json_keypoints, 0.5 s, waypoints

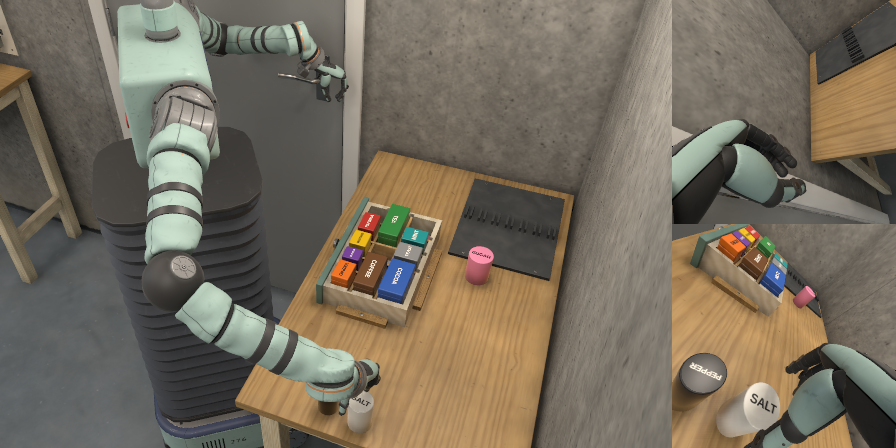R 246 -589 95, 0 0 -100, 85 52 0, 60, tips 13 -11 103, 13 87 104, 5 37 62. L 408 236 220, 0 0 -100, -100 0 0, 13, tips 13 -26 105, 18 -52 106, 3 -52 105. Base. Camera 24 -1218 1136, 19 71 -68, 97 -25 1
{"right": {"points": [246.2, -589.4, 215.1, 211.9, -610.3, 95.2, 280.1, -568.6, 95.1], "thumb": [12.7, -10.6, 103.1], "index": [12.9, 87.1, 104.5], "middle": [4.8, 36.6, 62.3]}, "left": {"points": [408.1, 235.8, 339.7, 391.5, 236.2, 219.7, 424.9, 236.2, 219.7], "thumb": [13.2, -26.0, 104.7], "index": [18.1, -52.0, 105.7], "middle": [3.1, -52.0, 105.1]}, "base": [0.0, 0.0, 0.000]}

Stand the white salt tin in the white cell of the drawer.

{"right": {"points": [248.0, -589.2, 184.6, 223.4, -604.2, 64.6, 272.2, -574.3, 64.5], "thumb": [12.8, 5.3, 104.2], "index": [12.9, 72.6, 105.0], "middle": [4.8, 36.0, 62.8]}, "left": {"points": [408.4, 235.8, 339.7, 391.5, 236.1, 219.7, 425.1, 236.1, 219.7], "thumb": [13.2, -26.1, 104.7], "index": [18.0, -51.3, 105.7]}}
